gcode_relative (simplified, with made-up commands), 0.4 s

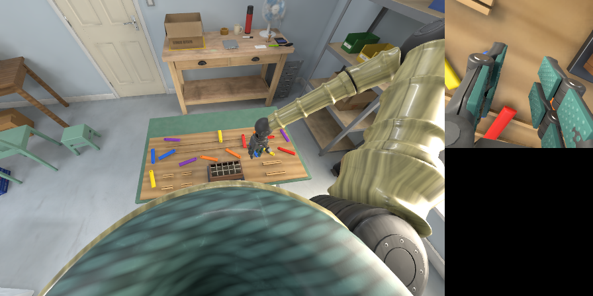R 510 -323 100, 0 1 -100, -3 100 1, 36. Base. Head -15 57. Camera 118 -20 849, 53 -14 -83, -26 -97 0

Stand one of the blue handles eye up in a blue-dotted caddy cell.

G91 G1 X9.8 Y-36.8 Z-15.0 A-0.2 B0.0 C2.5 S36.0
